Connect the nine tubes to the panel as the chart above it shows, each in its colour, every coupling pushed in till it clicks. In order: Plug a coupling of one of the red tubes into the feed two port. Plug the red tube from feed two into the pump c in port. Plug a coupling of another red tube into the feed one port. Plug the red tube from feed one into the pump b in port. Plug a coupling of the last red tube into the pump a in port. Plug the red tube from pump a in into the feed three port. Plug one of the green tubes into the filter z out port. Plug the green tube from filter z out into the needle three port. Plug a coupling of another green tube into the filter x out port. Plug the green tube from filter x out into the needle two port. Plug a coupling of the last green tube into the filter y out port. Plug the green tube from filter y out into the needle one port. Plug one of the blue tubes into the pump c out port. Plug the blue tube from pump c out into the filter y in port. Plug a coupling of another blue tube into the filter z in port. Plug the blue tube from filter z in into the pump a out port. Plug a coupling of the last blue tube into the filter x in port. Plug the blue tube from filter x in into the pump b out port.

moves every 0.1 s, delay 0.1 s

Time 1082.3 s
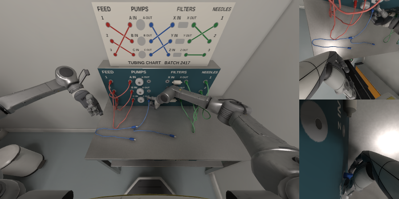C547 R497650389422530555526595485015t516529622i518573623m507547575r489544569e597593316 L444600316566510426486404475017t516473622i517426623m507453580r489456572e356569273 E500546

R503498496r500500505 L543534477530501487500
R507497490t500501500i500499500 L544533482531502488500
R512494480499500500500i500499500r500500501 L545531487531503489500e506533491
R517489470498500500500r500500498 L546530491531504490500e511536496
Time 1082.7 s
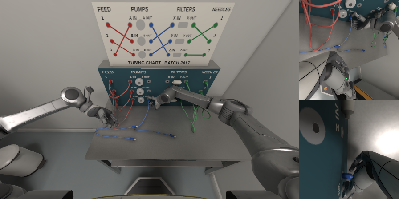C547 R499649387422530555526595485018t516527622i517575624m507547580r489543575e598592315 L460613309567526431471423443017t516473622i517426623m507453580r489456572e356578267 E500546

R519478463494502499500r500500497 L547529495531505491500e517541501
R520465460490503499500r500500497 L549529499532505491500e522544503
R519453461486504499500 L550529503532505492500
R518445464483504501500 L552529507530505494500
